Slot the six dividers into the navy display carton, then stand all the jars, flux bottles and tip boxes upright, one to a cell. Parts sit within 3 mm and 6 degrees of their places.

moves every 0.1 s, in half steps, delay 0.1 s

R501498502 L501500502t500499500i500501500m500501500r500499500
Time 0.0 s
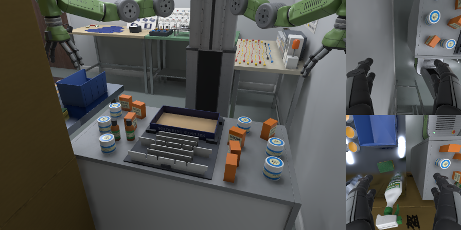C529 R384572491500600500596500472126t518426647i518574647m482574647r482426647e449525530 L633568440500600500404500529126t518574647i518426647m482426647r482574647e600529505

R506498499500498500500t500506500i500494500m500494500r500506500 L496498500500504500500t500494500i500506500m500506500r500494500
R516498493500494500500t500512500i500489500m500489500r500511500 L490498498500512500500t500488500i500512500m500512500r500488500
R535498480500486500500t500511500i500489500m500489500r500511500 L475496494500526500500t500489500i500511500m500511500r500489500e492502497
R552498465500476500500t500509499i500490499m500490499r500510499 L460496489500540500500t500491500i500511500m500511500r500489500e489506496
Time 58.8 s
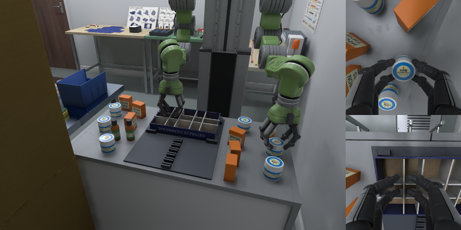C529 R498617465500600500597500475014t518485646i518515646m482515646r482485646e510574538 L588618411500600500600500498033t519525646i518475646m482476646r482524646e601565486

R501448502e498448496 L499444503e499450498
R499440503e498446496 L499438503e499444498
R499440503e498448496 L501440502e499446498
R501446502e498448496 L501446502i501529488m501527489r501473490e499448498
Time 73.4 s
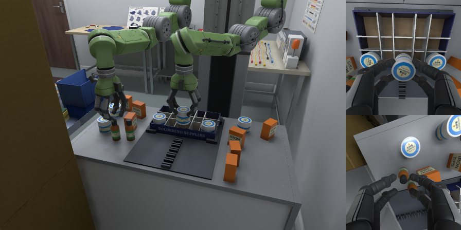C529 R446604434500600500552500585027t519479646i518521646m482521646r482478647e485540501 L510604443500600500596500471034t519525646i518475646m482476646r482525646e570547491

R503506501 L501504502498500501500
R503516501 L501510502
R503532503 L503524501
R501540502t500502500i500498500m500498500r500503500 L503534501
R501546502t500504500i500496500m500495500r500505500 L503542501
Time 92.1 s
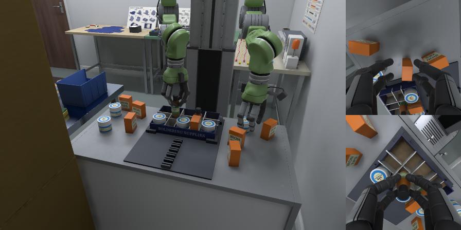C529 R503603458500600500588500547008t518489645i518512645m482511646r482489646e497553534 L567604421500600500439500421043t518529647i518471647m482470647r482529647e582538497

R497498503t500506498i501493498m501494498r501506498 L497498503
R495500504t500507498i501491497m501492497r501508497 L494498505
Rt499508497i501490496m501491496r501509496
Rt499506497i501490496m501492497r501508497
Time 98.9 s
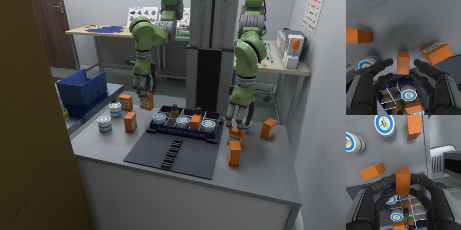C529 R475599471499600500544500590026t518479646i518521646m482520646r482477646e491550545 L558608424500600500439500421043t518529647i518471647m482470647r482529647e579539498

R570498465499480498500
R543504479499486498500
R524506489499492498500
R507506497
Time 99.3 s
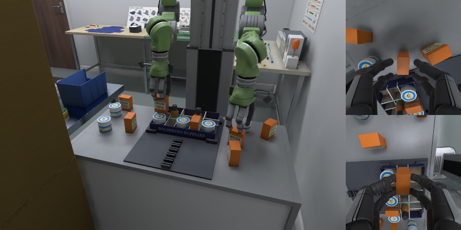C529 R489598462499600500530500595026t518479646i518521646m482520646r482477646e493550538 L558608423500600500439500421043t518529647i518471647m482470647r482529647e579539498

R503506501
hold
hold
hold
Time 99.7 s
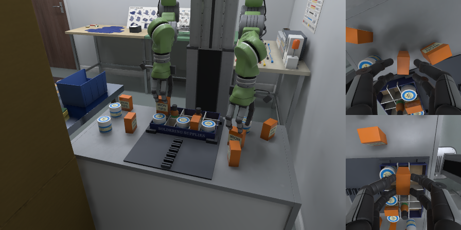C529 R490599462500600500529500596026t518479646i518521646m482520646r482477646e493550538 L558608424500600500439500421043t518529647i518471647m482470647r482529647e579539498

R500502504498496501500 L499506503
R500508504498492501500 L497512503501500502500t500497500i500503500m500503500r500497500
R502522504498494501500 L498520505t500495500i500505500m500505500r500495500
R501536502 L501522502t500495500i500505500m500505500r500495500
R501544502 L501522502t500495500i500505500m500505500r500495500
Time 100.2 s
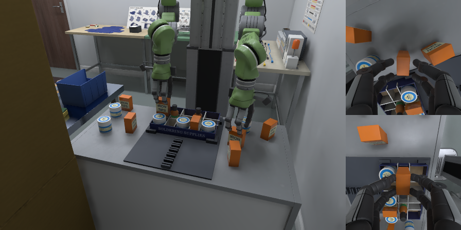C529 R490602462500600499525501597026t518479646i518521646m482520646r482477646e494551539 L558610424500600500439500421038t518527647i518473647m482473647r482527647e579540498

R501542502 L500512500t500495500i500505500m500505500r500495500
R499532503 Lt500495500i500505500m500505500r500495500
R500520504 Lt500499500i500501500m500502500r500499500
Lt500495498i500509497m500509497r500492497
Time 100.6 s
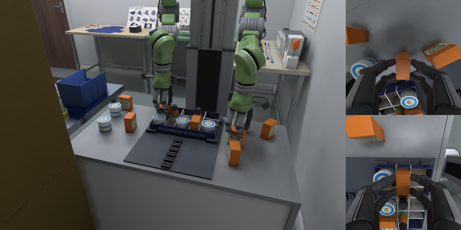C529 R490610462500600499525501597026t518479646i518521646m482520646r482477646e494555540 L558613424500600500439500421029t518522647i518477647m482477647r482522647e579541498

R501502502 Lt500490496i500516494m500516494r500485494
L501500502t500487495i500519493m500519493r500481493
hold
Lr500483494
hold
Rt500506498i500491497m500491497r500509497 L501490502
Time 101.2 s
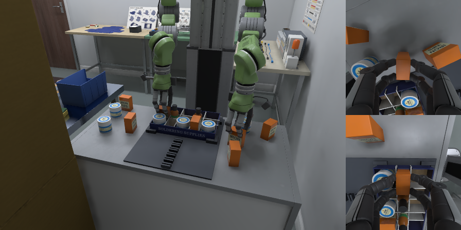C529 R490611462500600499525501597026t518479646i518521646m482520646r482477646e494555540 L558613424500600500439500421026t518521646i518478646m482478646r482521646e579541498

R501500502t500499500i500499500m500499500r500501500 L501476502
Ri500501500m500501500r500499500 L496456506500498500500
Rt500499500i500501500m500501500r500499500 L489438514500496500500
Rt500498500i500502500m500502500r500498500 L475426528500488500500
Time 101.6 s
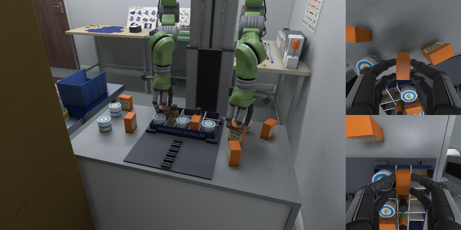C529 R490611462500600499525501597030t518477646i518523646m482522647r482476646e494555540 L558608424499600500439500420026t518521646i518478646m482478646r482521646e579540498

Rt500497500i500502500m500502500r500497500 L461422546500480500500e492486530
R499492503t500497500i500503500m500503500r500497500 L446434566502472499500
R499480503m500504500r500499500 L431456581502466499500
R496472502500504500500i500502500 L428476585502464499500
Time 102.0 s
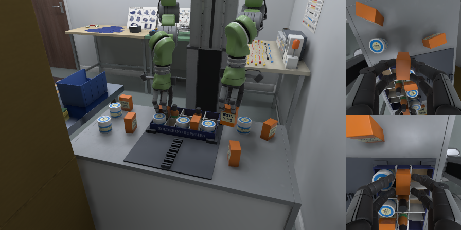C529 R490610462500600499525501597036t518474646i518526646m482524647r482473646e494555540 L549594434500600500452499412026t518521646i518478646m482478646r482521646e578537505

R491470500500512500500t500499500 L440494571502470499500
R480474494500526500500t500497500i500503500m500503500r500498500 L458506549502478499500
R468482488500544500500m500503500 L474516531503486501500
R452490482500564500500 L488522516
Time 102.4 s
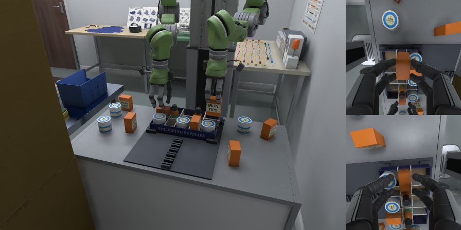C529 R487605461500600499537501593041t518472646i518528646m482528647r482472646e493553539 L538593447500600499470500405026t518521646i518478646m482478646r482521646e576539513

R442496478500580500500 L497522508
R432500476502590499500 L499520503
R426502476500596500500 L501518502
R426504476500598500500 L501514502
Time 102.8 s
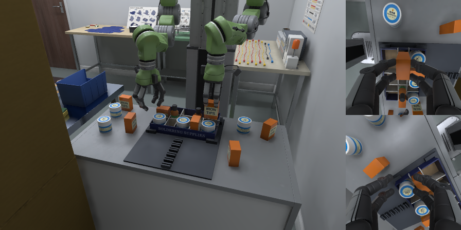C529 R475604456500600500582500558043t518471646i518529646m482529647r482471646e489554533 L537597448500600500471500404026t518521646i518478646m482478646r482521646e577541514

R428506477500596500500 L502510504
R438506479500584500500 L501504502
R451506483499568503500 L501502502
R466504489499548503500
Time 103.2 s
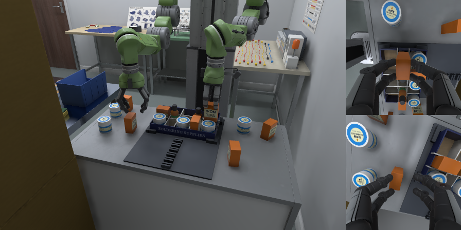C529 R461606451501600500600499498043t518471646i518529646m482529647r482471646e483554525 L537599448500600500471500404026t518521646i518478646m482478646r482521646e577542514

R480504496498528501500
R491504500498514501500
R498506501
hold
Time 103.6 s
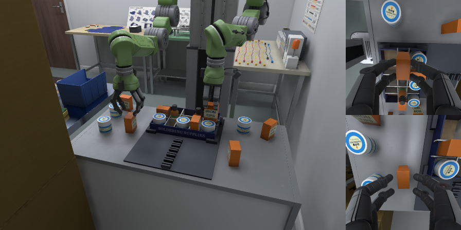C529 R457607450500600500598500479043t518471646i518529646m482529647r482471646e481554523 L537599448500600500471500404026t518521646i518478646m482478646r482521646e577542514

R501500502500500500500
hold
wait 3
R503498501
hold
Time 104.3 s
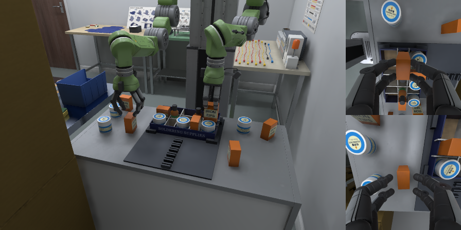C529 R457608450500600500598500479043t518471646i518529646m482529647r482471646e481555523 L537599448500600500471500404026t518521646i518478646m482478646r482521646e577542514

hold
hold
R501504502 L503504501
R502510504500498500500t500502500i500497500m500497500r500502500 L503510501501500502500
R503520503t500504500i500495500m500495500r500504500 L501522502
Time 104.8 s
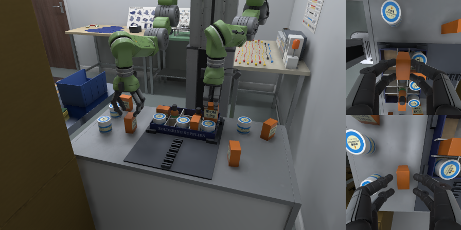C529 R457608450500600500598500479043t518471646i518529646m482529647r482471646e481555523 L537600448500600500471500404026t518521646i518478646m482478646r482521646e577542514

R503524501t500504500m500495500r500504500 L501534502
R501520502t500504500i500495500m500495500r500504500 L501542502
R499512503t500504500i500495500m500495500r500504500 L503542501
Rt500504500i500495500m500495500r500504500 L501532502
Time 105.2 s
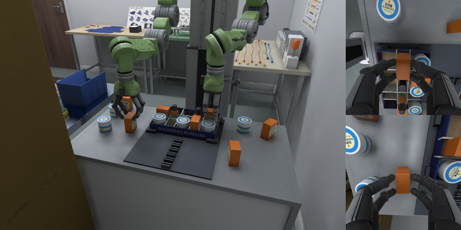C529 R457613450500600500598500480032t518476646i518524646m482523647r482476646e481556523 L537608448499600501471501404026t518521646i518478646m482478646r482521646e577545514

Rt500499500i500499500m500498500r500504500 L501520502
Rt500504499i500494498m500493498r500506499
Rt500509497i500487496m500486495r500512496
Rt500513495i500482493m500481492r500518493
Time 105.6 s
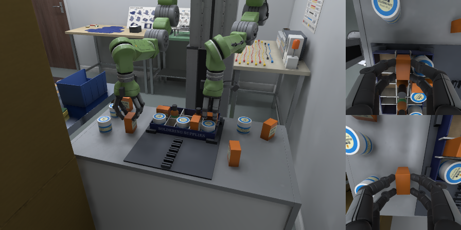C529 R457613450500600500598500480029t518477646i518522646m482522647r482477647e481556523 L537611448499600501471500404026t518520646i518478646m482478646r482521646e577547514

Rt500512496m500482493
R503496501i500483494r500517494 Lt500491497i500514496m500514496r500487496
R503484501 Lt500497499i500505499m500505499r500496499
R503468501 L502500504t500501500i500499500m500499500r500501500
R511448500 Lt500501500i500499500m500499500r500501500
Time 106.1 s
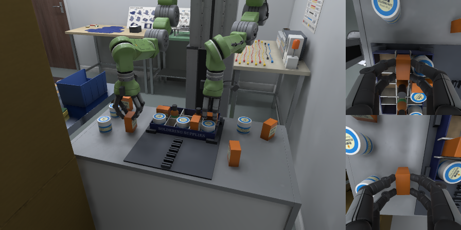C529 R458611450500600500598500480026t518478646i518520646m482520646r482478646e481556523 L537611448499600501471500404028t518521646i518478646m482478647r482521646e577547514

R522434499500502500500 Lt500502500i500498500m500498500r500501500
R545426498 Lt500502500i500498500m500498500r500502500
R566428497500504500500 L503496501t500503500i500497500m500497500r500503500
R590442495502506499500 L503484501
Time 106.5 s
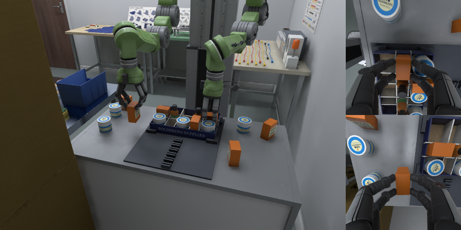C529 R464599449500600499598500479026t518478646i518520646m482520646r482478646e483553523 L537611448499600501471501404033t518524646i518475646m482475647r482524646e577547514

R607462494502506499500 L503472501498498501500r500502500
R615480493502506499500 L512470501498494501500t500501500m500499500r500502500
R613490493500506500500 L527476501500488500500t500503500i500498500m500498500r500503500
R594500495500506500500 L551488501502478499500t500508500i500493500m500493500r500508500
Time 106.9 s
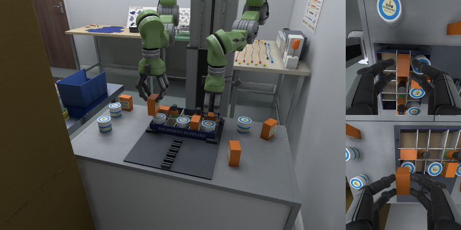C529 R485592448500600500597500474026t518478646i518520646m482520646r482478646e490550522 L539606448499600500474500403037t518526646i518473647m482473647r482527646e577546515

R571506497 L574498500500468500500
R545512498501502497500 L600506499499456498500m500495500
R526516499 L616512499499448498500
R510520502 L603516500501454497500
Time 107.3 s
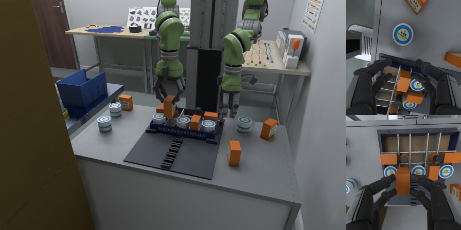C529 R498593447500600500596500472026t518478646i518520646m482520646r482478646e496551521 L555606447499600500499500400051t518534646i518467647m482467647r482534646e583547519

R502520504 L581518501501464497500
R499518503 L550514500501476497500
R498516501 L529514500499486498500
R498512501 L512510501
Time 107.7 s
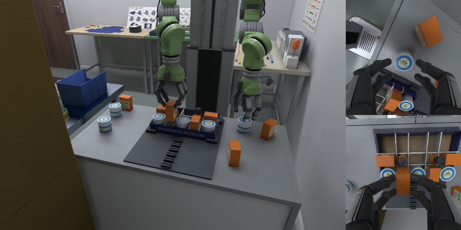C529 R499598447500600501596500472026t518478646i518520646m482520646r482478646e496553521 L570610447499600500522501402051t518534646i518467647m482466647r482534646e586549522

R499508503 L503508503
hold
hold
hold
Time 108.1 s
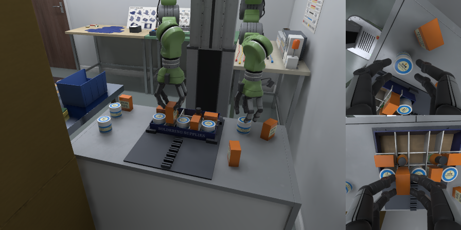C529 R499599447500600500596500472026t518478646i518520646m482520646r482478646e496554522 L571611447500600500523500403051t518534646i518467647m482466647r482534646e587550523

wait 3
R498500501
hold
hold
R499498503
hold
R499500503 L498502501
R501504502 L498510501
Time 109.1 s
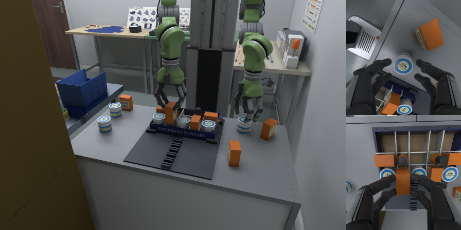C529 R499599447500600500596500472026t518478646i518520646m482520646r482478646e496554522 L571611447500600500523500403051t518534646i518467647m482466647r482534646e587550523

R501514502501500502500 L499520503t500495500i500505500m500505500r500495500
R501528502 L501528502
R501540502 L501526502t500495500i500505500m500505500r500495500
R499544503 L499520503t500495500i500505500m500505500r500495500
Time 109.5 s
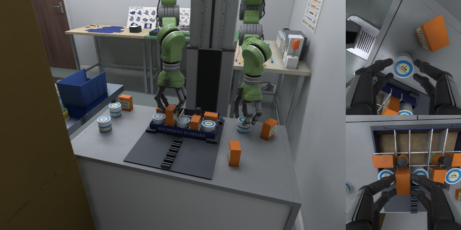C529 R499604447499600501596501472026t518478646i518520646m482520646r482478646e496556522 L571616447500600500523500403043t518530646i518470647m482470647r482530647e587551523

R499538503 L499510503t500495500i500505500m500505500r500495500
R499526503 Lt500495500i500505500m500505500r500495500
R499512503 Lt500499500i500501500m500501500r500499500
Lt500495499i500508498m500508498r500493498
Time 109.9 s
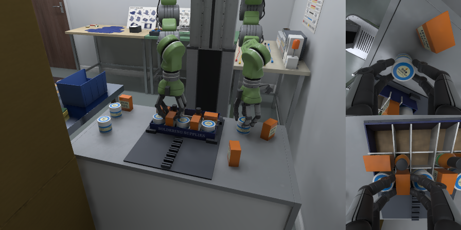C529 R499611446499600501596501472026t518478646i518520646m482520646r482478646e496558522 L571618447500600500523500403037t518526647i518473647m482474647r482526647e587552523

Lt500490497i500515496m500515496r500486496
Lt500487496i500519494m500520494r500481494
Lt500491497i500512496m500513496r500488496
Lm500512496
Lr500488497
Rt500506499i500492498m500492498r500509498 L500492500
Rt500499500i500499500m500499500r500501500 L500478500
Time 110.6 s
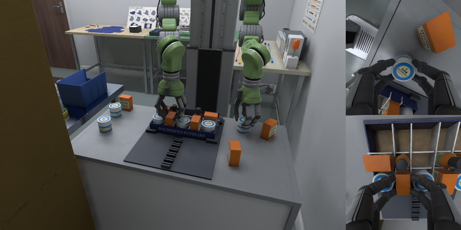C529 R499611446499600501596501472027t518478646i518520646m482520646r482478646e496559523 L571618447500600500523500403034t519525646i518475646m482475646r482525646e587552523

Ri500501500m500501500r500499500 L495460502500496500500
Rt500499500i500501500m500501500r500499500 L488446508500488500500
Rt500498500i500502500m500502500r500498500 L475436513500476500500i500513496m500513496r500487496
R501498502t500497500i500502500m500502500r500498500 L461434520502462499500t500490497i500515496m500515496r500485496
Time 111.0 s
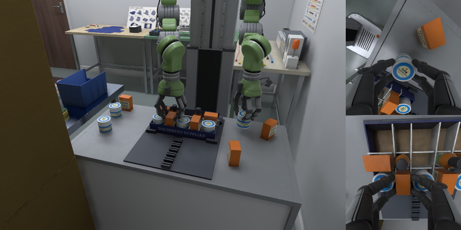C529 R499611447499600501596501472031t518476646i518523646m482523646r482476646e496559523 L570610447500600499528500404034t519525646i518475646m482475646r482525646e587550523

R501494502i500502500m500502500 L443434525502444499500t500488497i500517495m500517495r500483495e490492498
R501488502t500499500i500503500m500503500 L426440531500428500500t500488496m500518494r500482494e488500497
R499482503m500503500r500499500e499490498 L417452535500420500500e485502496
R498476501i500502500r500499500 L416466537501418502500t499488496e484500494
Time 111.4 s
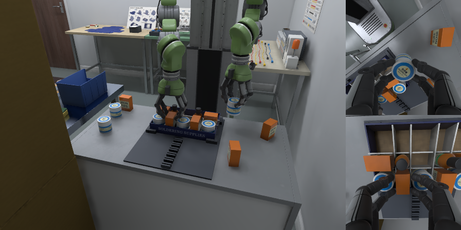C529 R499610446499600501596501472036t518473646i518525646m482525647r482474646e496559523 L557597452500600499565499424033t519525646i518475646m482476646r482525646e585548524

R495478502t500499500r500499500 L423484534503424501500
R486480502i500501500r500499500 L439502530503438501500
R466484502t500494500i500506500m500506500r500494500 L456520520501456502500
R444488503t500493500i500507500m500507500r500493500 L473538514501474502500
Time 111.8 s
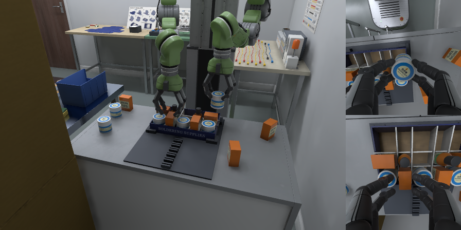C529 R497605447499600501596501472039t518472646i518527646m482527647r482473646e496557522 L543595459501600500593499463033t519525646i518475646m482475646r482525646e582550523

R424496506r500494500 L486542508501488502500
R401500505 L495532504
R387506507 L499518503498498501500
R380506505 L501510502
